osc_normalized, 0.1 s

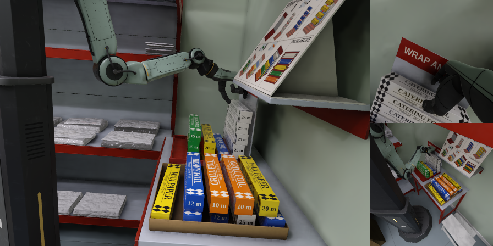R 664 -268 1048, 41 -16 -90, 56 -73 38, 32, tips 19 23 148, 19 95 150, 8 54 77, -13 51 69. Base. Camera -382 -790 1210, 77 59 -25, 62 -78 7

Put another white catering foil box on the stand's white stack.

[-0.114, 0.017, 0.007, 0.000, 0.000, 0.000, 0.41, -0.001, -0.015, 0.000, 0.000, 0.000, 0.000, 0.000, -0.002, 0.013, 0.000, -0.005, 0.013, 0.000, 0.000, 0.000]
